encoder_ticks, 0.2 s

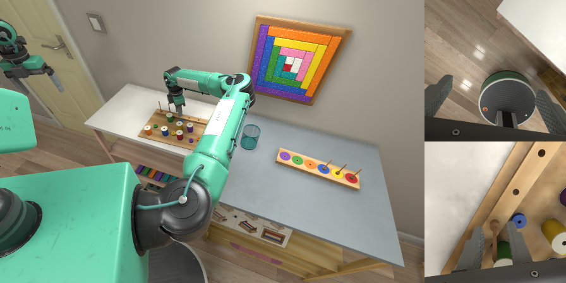R joints 95 33 -111 73 -80 73 -66, 712 -247 52, 0 0 -100, -97 -25 0, 30. L joints 111 40 -97 88 -75 97 -133, 637 239 296, 0 0 -100, 0 -100 0, 110. Torso joints 636. Base. Camera -77 -271 753, 62 -13 -77, -17 -98 2
3126,2423,781,2882,1132,2876,1292,30,3307,2508,945,3045,1198,3152,537,110,636,0,0,2048

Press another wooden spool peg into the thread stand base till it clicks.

3125,2423,781,2881,1132,2875,1291,30,3307,2508,945,3044,1198,3152,537,110,636,0,0,2048
